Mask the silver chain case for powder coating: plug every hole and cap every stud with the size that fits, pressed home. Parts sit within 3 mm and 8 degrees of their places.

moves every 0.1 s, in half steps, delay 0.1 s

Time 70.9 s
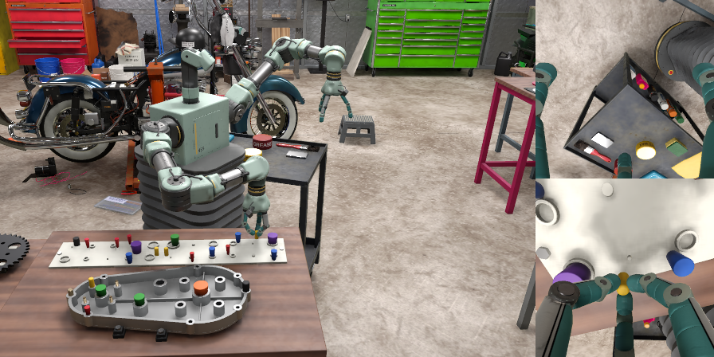C525 R498714610500600500428500570009t500486646i509506646m489506646e438659573 L574650741500600500444500417142t500582647i571459647m429459647e524592791

R423432424i493496496m507496496
R407446411
R401460406
R400472403
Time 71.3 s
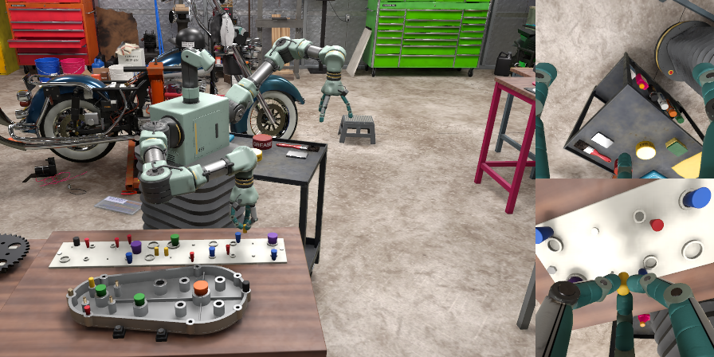C525 R487702598500600500428500570009t500486646i509506646m489506646e423650568 L574650741500600500444500417142t500582647i571459647m429459647e524592791

R400480403
R399488401
R400492403
R399496401500500500500
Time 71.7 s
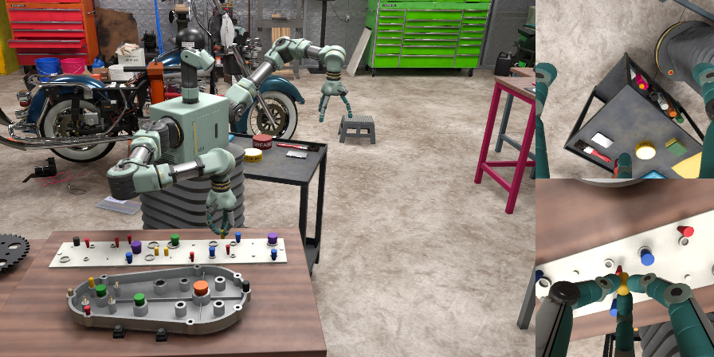C525 R470698582500600500428500570009t500486646i509506646m489506646e401647566 L574650740500600500444500417142t500582647i571459647m429459647e524592791

R399498401
R398498401
R400498403
R400496403
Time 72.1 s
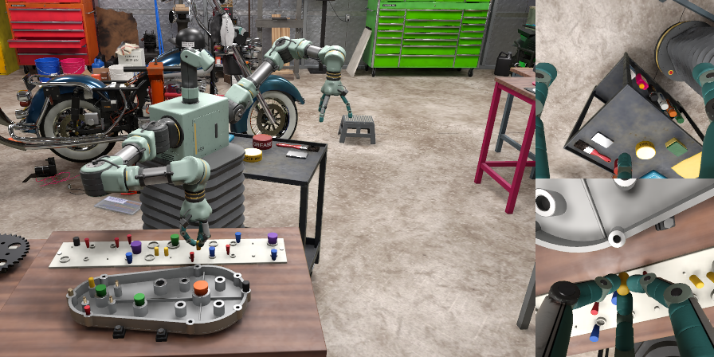C525 R452698564500600500428500570009t500486646i509506646m489506646e382646569 L574650740500600500444500417142t500582647i571459647m429459647e524592791

R400498403
R400498403
R400498403m507495496
R400498403
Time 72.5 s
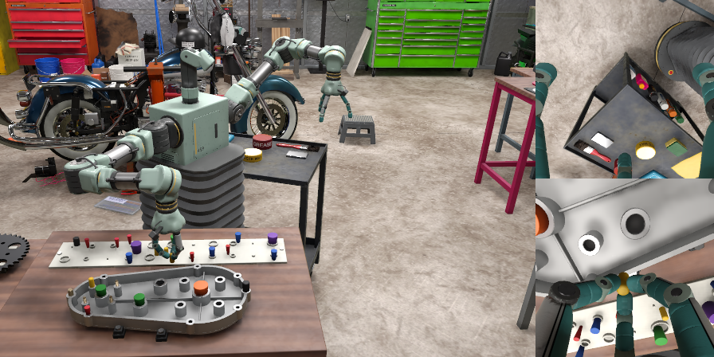C525 R435698547500600500428500570009t500486646i509506646m489506646e370646573 L574650740500600500444500417142t500582647i571459647m429459647e524592791

R400496403
R398498403
R401496404
R408498412
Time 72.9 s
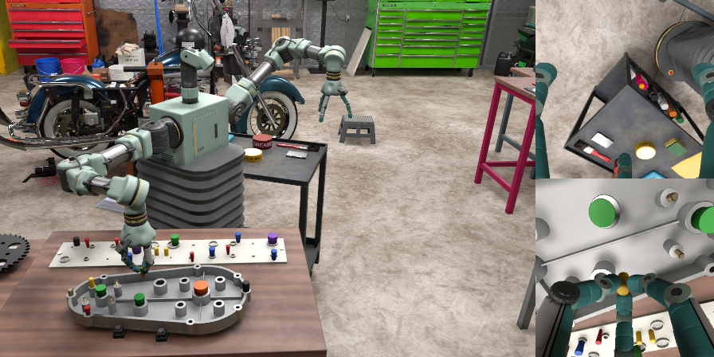C525 R418698530500600501428500570009t500486646i509506646m489506646e365647576 L574650740500600500444500417142t500582647i571459647m429459647e524592791

R421498425
R445502448
R467506468
R484506487
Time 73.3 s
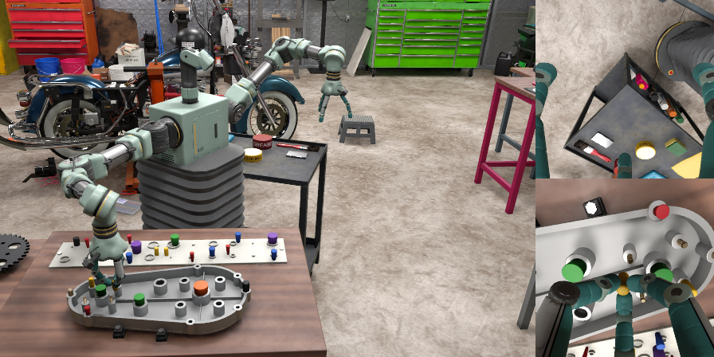C525 R403698516501600501428500570009t500486646i509506646m489506646e366647575 L574649740500600500444500417142t500582647i571459647m429459647e524592791

hold
hold
hold
hold
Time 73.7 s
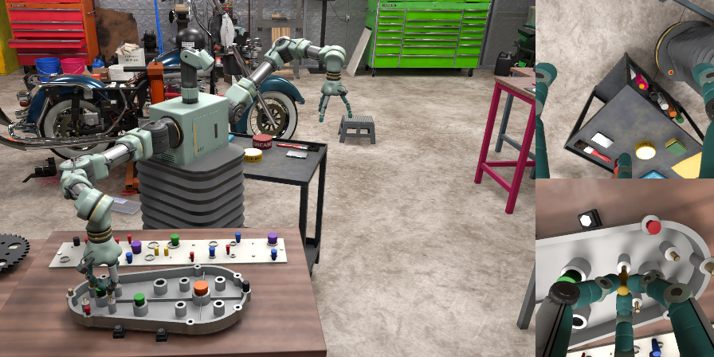C525 R401700514500600500428500570009t500486646i509506646m489506646e366647575 L574650740500600500444500417142t500582647i571459647m429459647e524592791

hold
R501496504
R502496506i494495497m507495496
hold
hold
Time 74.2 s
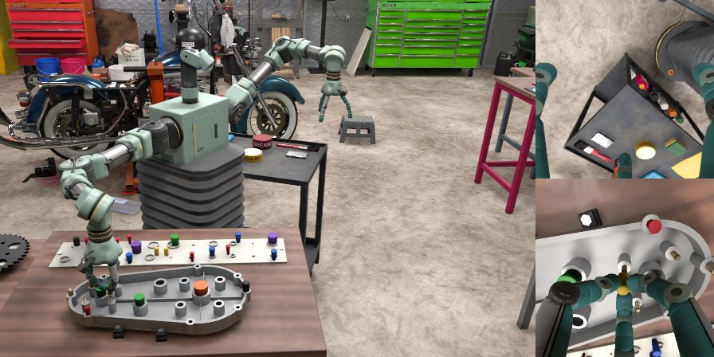C525 R402700514500600500428500570009t500486646i510505646m489506646e366647575 L574649740500600500444500417142t500582647i571459647m429459647e524592791

R500496504
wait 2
R497500503
R497504503
R498508505
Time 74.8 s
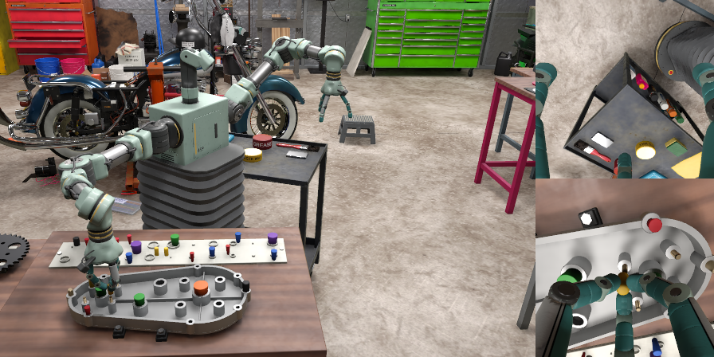C525 R402700514500600500428500570009t500486646i510505647m489506646e366647575 L574649740500600500444500417142t500582647i571459647m429459647e524592791

R498510505
R500514504
R499516503
hold
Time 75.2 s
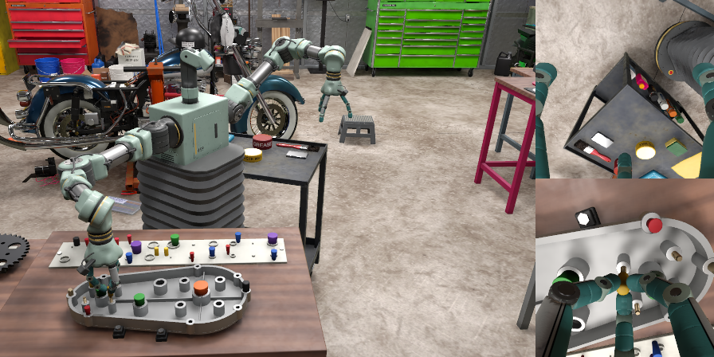C525 R401702514500600500428500570009t500486646i510505647m489506646e366647575 L574649740500600500444500417142t500582647i571459647m429459647e524592791

hold
hold
hold
R500510504t500503499i496498498m503497498
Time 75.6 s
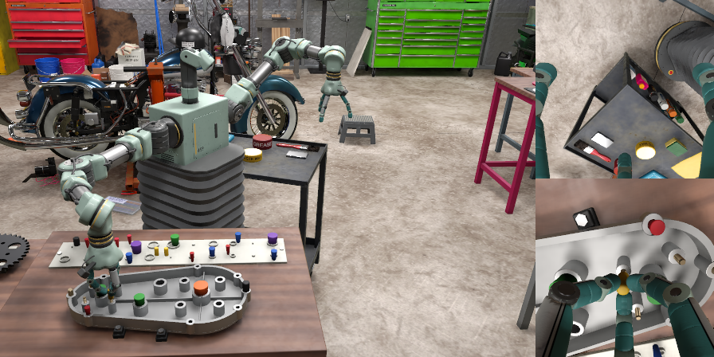C525 R401704514500600500428500570009t500486646i510505647m489506646e366647575 L574649740500600500444500417142t500582647i571459647m429459647e524592791

R500520504t500499500i499500500m501500500
Rt500498500i501501500m499501500
Rt500497500i503501500m498502500
R499488503m498501500
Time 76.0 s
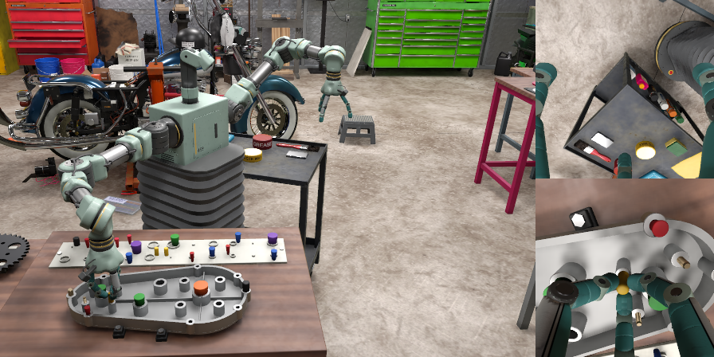C525 R401707514500600500428500570012t500484646i511506647m488507647e365648575 L574649740500600500444500417142t500582647i571459647m429459647e524592791

R499478503i502501500m498501500
R499476503t500501500i503502500
Rt500501500m499501500
Ri502502500
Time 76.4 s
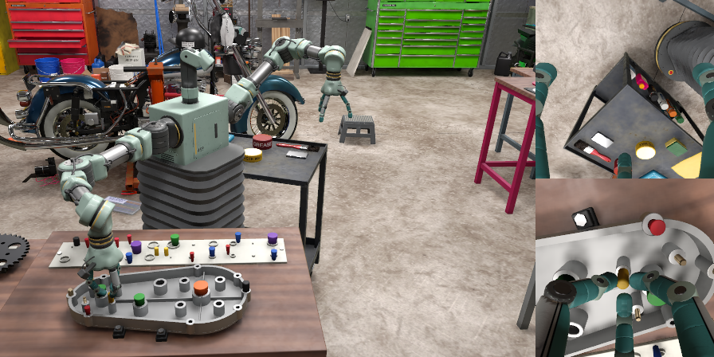C525 R401704514500600500428500570016t500483646i514507647m486508646e365648575 L574650740500600500444500417142t500582647i571459647m429459647e524592791

Rt500499500
hold
R501496502t500504500i496498500m504498500
R503490501i495497500
R503484501m504498500
Rt500504500i495497500m505497500
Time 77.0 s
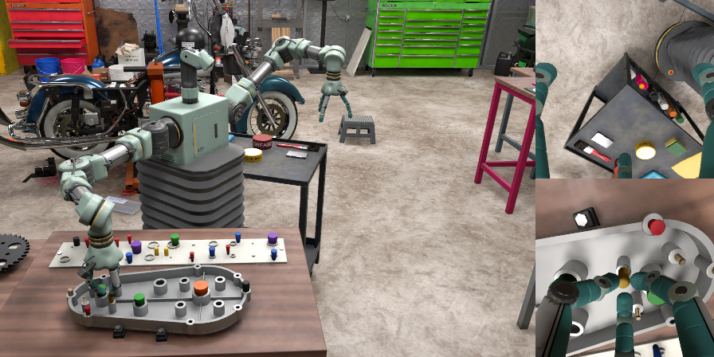C525 R401704514500600500428500570013t500486646i513507647m488507647e366648575 L574649740500600500444500417142t500582647i571459647m429459647e524592791

Rt500504500i495497500
R499498503t500504501i495497500m505497500
R499500503t500504500i495497499m505497499
R499502503t500505500m504498500
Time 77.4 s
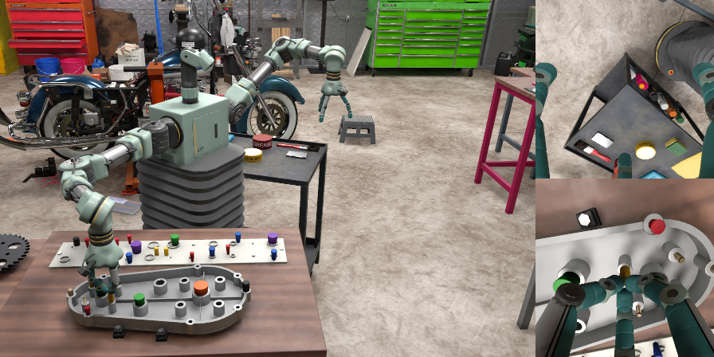C525 R402702514500600500428500570002t500490647i507504647m492504647e366647575 L574650740500600500444500417142t500582647i571459647m429459647e524592791

R500502504t500504498i494497497m506497497
R499510503t500505497i493496496
R499518503i492496496m506496496
R498528501t500505498
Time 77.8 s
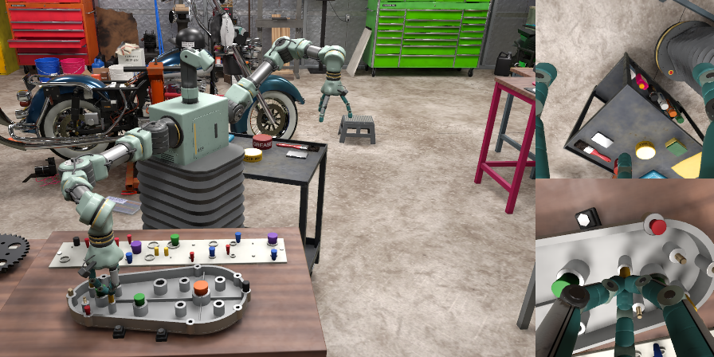C525 R402703514500600500428500570000t500492647i507504648m494504647e366647575 L574649740500600500444500417142t500582647i571459647m429459647e524592791

R498540501t500508496i488494494m511494494
R499540498t500509496i487493493m512494494
hold
Rt500507497i490495495m509495495
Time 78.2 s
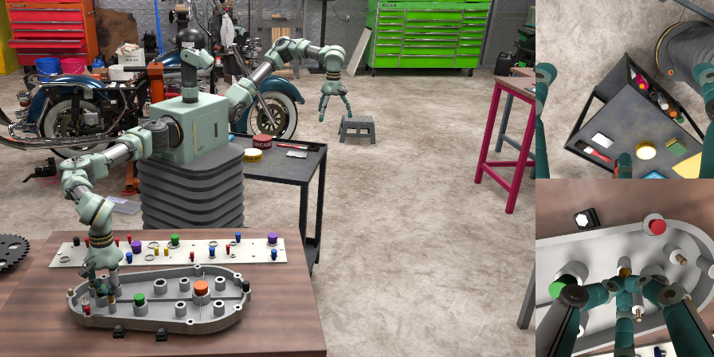C525 R402704514501600498429502570000t500493646i507503647m494503647e366648575 L574650742500600500444500417142t500582647i571459647m429459647e525592791

Ri489494494m510495495
Ri489495495m509495495
R499534498t500506497i490495495
R499510498t500499499i496498497m502499497
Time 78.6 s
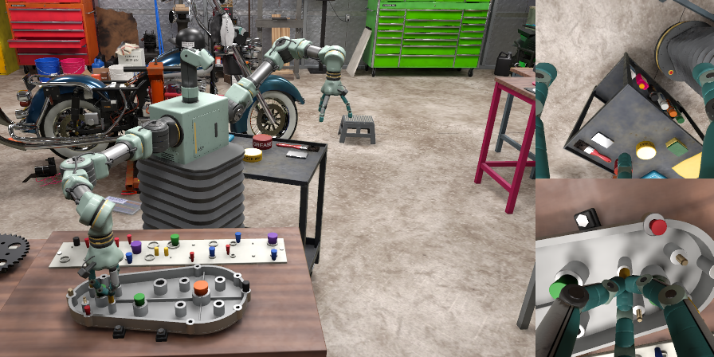C525 R402704514501600498429502570000t500493646i507504647m493504647e366648575 L574650741500600500444500417142t500582647i571459647m429459647e525592790

R499482503t500487501i508505500m491505500
R498470522t500482501i517510500m483510500
R494462553t500481501i518511500m483510501
R487470592500508500500t500489500i513507500
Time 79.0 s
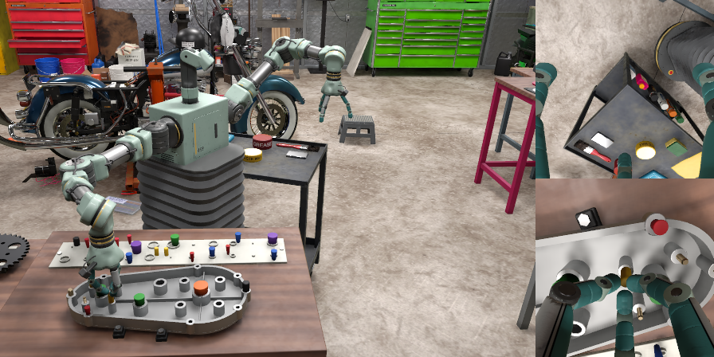C525 R402703514500600500428500570015t500483647i512507646m487507646e366648575 L574650740500600500444500417142t500582647i571459647m429459647e525592790

R486478623500516500500i506503500
R488488635500522500500e419506553 Le506500493
R490496636500522500500
R492502633502522499500
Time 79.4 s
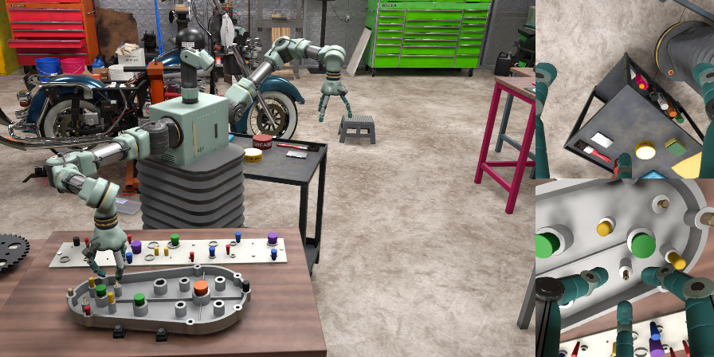C525 R400699532500600499434500575041t500472647i525514646m476514647e352647583 L574649741500600500444500417142t500582647i571459647m429459647e524592791

R491506631502524499500
R489512632502524499500
R490518629502524499500e449520553
R489528621502524499500e456524548
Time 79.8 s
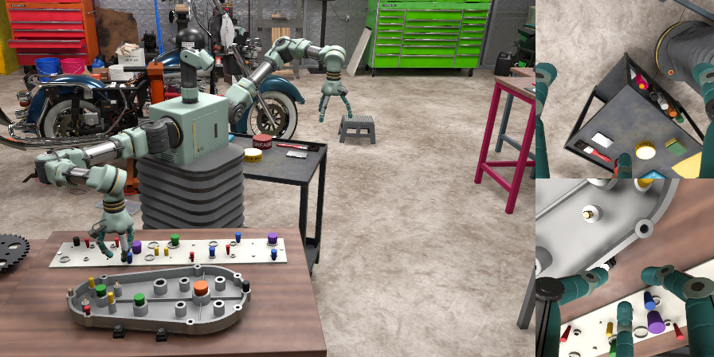C525 R399700554500600499444501583041t500472647i525514646m475514647e340649593 L574650740500600500444500417142t500582647i571459647m429459647e525592791

R491536603502522499500e466526540
R495544572502514499500e480522527
R497544544
R499532520502502499500
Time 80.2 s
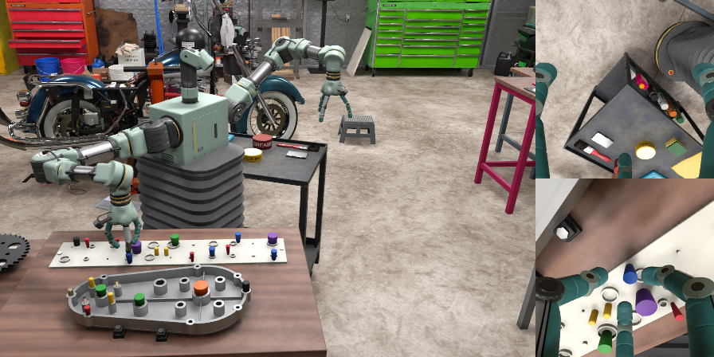C525 R397706573500600499456500590041t500472647i525514646m475514647e333653601 L574650741500600500444500417142t500582647i571459647m429459647e524592791

hold
hold
hold
hold
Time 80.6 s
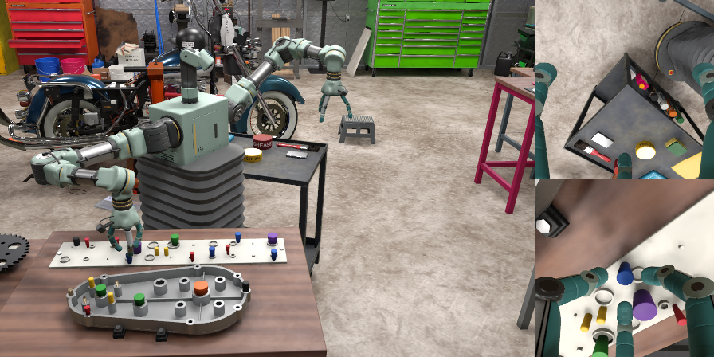C525 R397711575500600500456500590041t500472647i525514646m475514647e332654602 L574650740500600500444500417142t500582647i571459647m429459647e525592791

hold
hold
R497498499
hold
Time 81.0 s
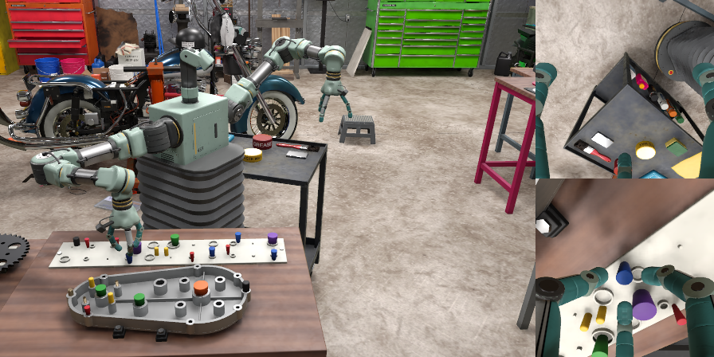C525 R397710575500600500456500590041t500472647i525514646m475514647e332654603 L574650740500600500444500417142t500582647i571459647m429459647e525592791

hold
hold
hold
R499512503t500505500i496498500m504498500
R499524503
